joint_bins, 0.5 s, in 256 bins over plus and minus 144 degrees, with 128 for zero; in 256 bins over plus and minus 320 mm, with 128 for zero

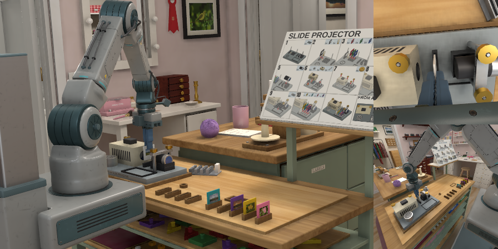R joints -18 39 11 96 -10 46 40, 547 236 112, 0 0 -100, -11 -99 0, 2. Torso joints 510. Base. Camera -792 -1128 505, 74 65 -17, 65 -75 -5

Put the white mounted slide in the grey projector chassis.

128 129 128 128 128 127 128 0 128 128 128 128
